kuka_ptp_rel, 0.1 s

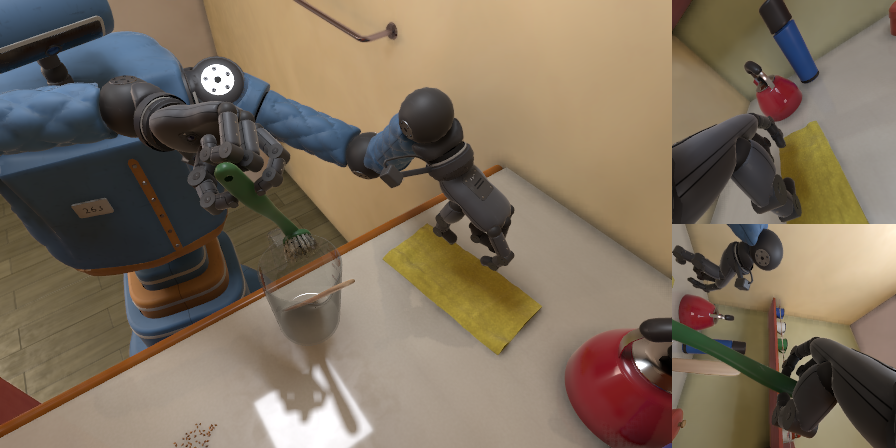R joints 136 -8 -95 87 -153 62 -135, 576 218 310, 96 -3 -29, 17 86 49, 8, tips 17 29 107, 25 62 108, 6 45 63, -14 43 56. L joints 63 49 -5 95 32 -108 26, 590 517 87, 2 1 -100, -87 -49 -2, 28, tips 17 -16 107, 27 -77 109, 6 -44 75, -13 -40 66. Torso joints 231. Camera 897 199 602, -64 22 -74, 38 92 -5

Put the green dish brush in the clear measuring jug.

R: PTP_REL {A1 -2.04, A2 -0.32, A3 0.07, A4 0.95, A5 -2.39, A6 1.72, A7 -0.38}
R: GRIP(0.0)
L: PTP_REL {A1 0.21, A2 0.00, A3 -0.04, A4 -0.05, A5 0.01, A6 -0.10, A7 -0.04}
L: GRIP(27.9)
SET_torso({t1 -0.9})
